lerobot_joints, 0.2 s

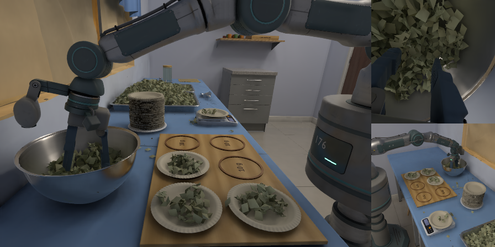R joints -4 78 37 7 50 69, 861 79 76, 26 11 -96, 89 35 28, 67. Torso joints 221. Base. Camera 617 531 342, -6 -94 -33, -100 5 3
{"j1.pos": -3.9, "j2.pos": 77.7, "j3.pos": 36.5, "j4.pos": 7.0, "j5.pos": 50.0, "j6.pos": 68.8, "grip.pos": 74, "t1.pos": 220.8, "forward.pos": 0.0, "left.pos": 0.0, "turn_left.pos": 0.0}

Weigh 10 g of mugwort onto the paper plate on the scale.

{"j1.pos": -4.4, "j2.pos": 77.8, "j3.pos": 36.9, "j4.pos": 3.8, "j5.pos": 46.4, "j6.pos": 79.9, "grip.pos": 78, "t1.pos": 220.8, "forward.pos": 0.1, "left.pos": -0.2, "turn_left.pos": 0.0}
